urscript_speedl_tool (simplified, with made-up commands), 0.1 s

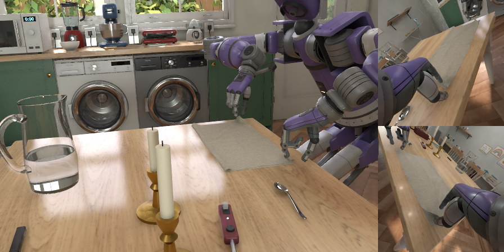R 167 332 1194, -5 100 -7, -65 -9 -75, 15, tips 15 26 125, 15 68 126, 7 44 75, -10 40 66. L 261 348 828, -8 100 4, 89 9 -45, 16, tips 15 -25 124, 15 -69 126, 6 -43 74, -10 -41 66. Camera 375, -1 30 95, 100 4 0

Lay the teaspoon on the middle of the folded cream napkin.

right: speedl(in_tool([0.002, 0.007, -0.066, 0.00, 0.00, 0.00]), a=5)
right: rq_move(216)
right: set_thumb([0.000, 0.000, 0.000])
right: set_index([0.000, 0.000, 0.000])
right: set_middle([0.000, 0.000, 0.000])
right: set_ring([0.000, 0.000, 0.000])
left: speedl(in_tool([-0.018, -0.008, -0.120, 0.00, -0.01, -0.09]), a=5)
left: rq_move(211)
left: set_thumb([0.000, 0.000, 0.000])
left: set_index([0.000, 0.000, 0.000])
left: set_middle([0.000, 0.000, 0.000])
left: set_ring([0.000, 0.000, 0.000])
